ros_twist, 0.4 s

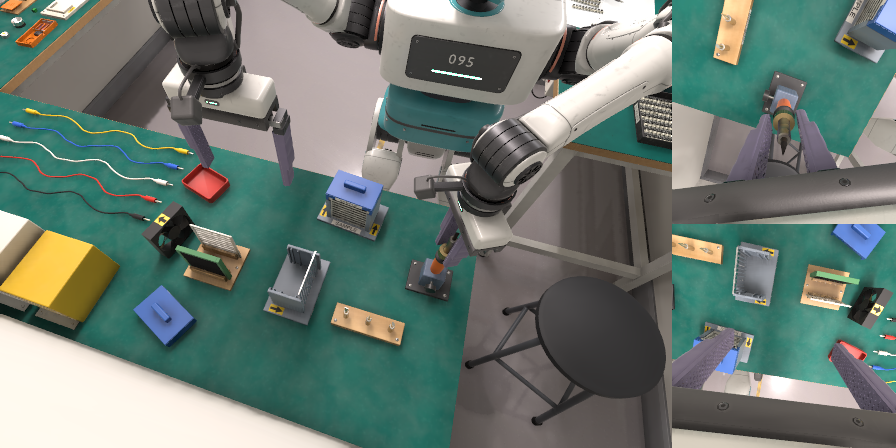R 499 -303 274, 0 0 -100, 0 -100 0, 128. L 494 48 150, 0 -1 -100, -90 -43 0, 33. Base. Camera 816 -67 735, -48 -13 -87, -27 96 0

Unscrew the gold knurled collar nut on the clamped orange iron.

right_twist: {linear: {x: 0.000, y: 0.000, z: 0.000}, angular: {x: 0.00, y: 0.00, z: 0.00}}
right_gripper: {position: 0.128}
left_twist: {linear: {x: 0.000, y: 0.000, z: 0.000}, angular: {x: 0.01, y: -0.02, z: -0.68}}
left_gripper: {position: 0.033}
cmd_vel: {linear: {x: 0.000, y: 0.000}, angular: {z: 0.000}}
